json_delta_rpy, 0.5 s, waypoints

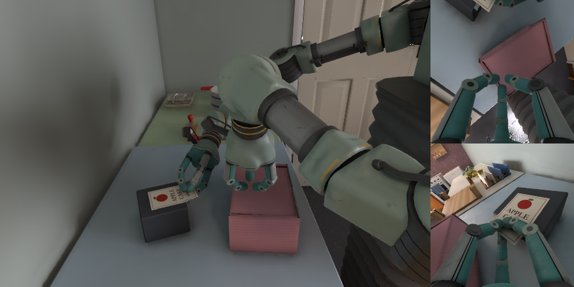R 648 -49 85, 31 89 -34, 48 -45 -75, 2, tips 0 -7 147, 9 4 148, -9 5 148. L 507 67 177, -3 -34 -94, -8 -93 35, 12, tips 0 14 147, 12 -7 147, -12 -7 147. Base. Camera 552 559 509, 4 -90 -44, -100 -2 -5

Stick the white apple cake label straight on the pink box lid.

{"right": {"position": {"x": -0.5, "y": -0.4, "z": 21.3}, "rotation": {"roll": 0.0, "pitch": 0.1, "yaw": -0.5}, "grip": 0.00, "thumb": {"thumb_x": 0.0, "thumb_y": 3.3, "thumb_z": -2.0}, "index": {"index_x": -5.0, "index_y": -1.3, "index_z": -3.5}, "middle": {"middle_x": 7.1, "middle_y": -4.7, "middle_z": -3.3}}, "left": {"position": {"x": -0.1, "y": -0.1, "z": 0.1}, "thumb": {"thumb_x": 0.0, "thumb_y": -0.2, "thumb_z": 0.4}, "index": {"index_x": 0.4, "index_y": -0.3, "index_z": 0.3}, "middle": {"middle_x": 0.0, "middle_y": -0.1, "middle_z": 0.1}}, "base": {"forward": 0.1, "left": 0.0, "turn_left": 0.0}}
